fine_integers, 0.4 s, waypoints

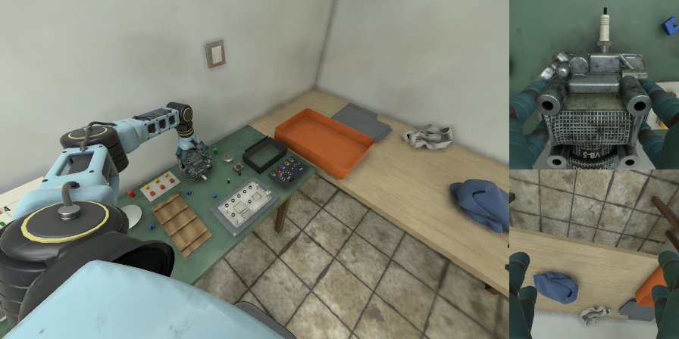R 420 -338 1138, 34 0 -94, 0 100 0, 112, tips 19 -66 131, 19 66 131, -19 66 131, -19 -66 131. L 476 564 878, 0 0 -100, -97 25 0, 81, tips 19 48 133, 19 -49 133, -19 -44 131, -19 43 131. Base. Head 31 49. Camera 122 44 1460, 56 34 -75, 52 -85 0
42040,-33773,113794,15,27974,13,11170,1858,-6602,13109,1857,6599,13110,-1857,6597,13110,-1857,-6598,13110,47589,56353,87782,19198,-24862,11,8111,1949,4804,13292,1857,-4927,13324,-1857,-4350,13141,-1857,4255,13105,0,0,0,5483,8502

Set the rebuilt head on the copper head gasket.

41866,-33823,113712,23,27973,65,11170,1858,-6583,13116,1857,6567,13123,-1857,6567,13123,-1857,-6567,13123,47419,56248,88582,19314,-24789,60,6634,1870,1047,12777,1857,1157,11629,-1857,1543,10740,-1857,-1719,10418,17,-9,-6,5479,8502
